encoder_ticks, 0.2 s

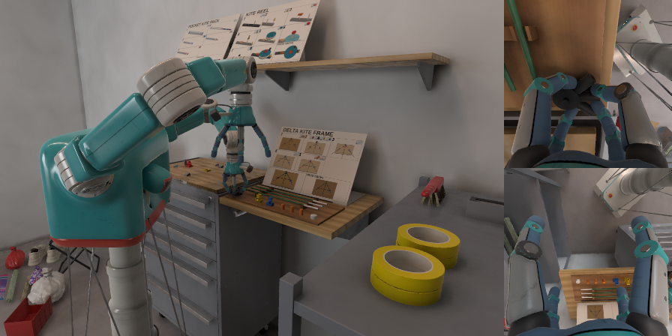R joints 116 55 -77 99 123 -98 -19, 395 -141 269, 0 0 -100, 0 100 0, 126, tips 0 -73 123, 72 0 123, 0 72 123, -72 0 123. L joints 96 76 -98 128 -83 70 -19, 359 270 33, -1 0 -100, 4 -100 0, 29, tips 0 14 122, 28 0 122, 0 -28 122, -14 0 122. Torso joints 480. Base. Camera 407 -978 431, 2 97 -24, 100 -2 0
3372,2676,1171,3171,3442,936,1828,126,0,-73,123,72,0,123,0,72,123,-72,0,123,3141,2908,934,3506,1099,2840,1827,29,0,14,122,28,0,122,0,-28,122,-14,0,122,480,0,0,2048

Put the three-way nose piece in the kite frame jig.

3372,2676,1171,3171,3442,936,1828,126,0,-73,123,72,0,123,0,72,123,-72,0,123,3155,2917,946,3506,1120,2856,1820,14,0,6,117,12,0,117,0,-14,117,0,0,115,480,0,0,2048
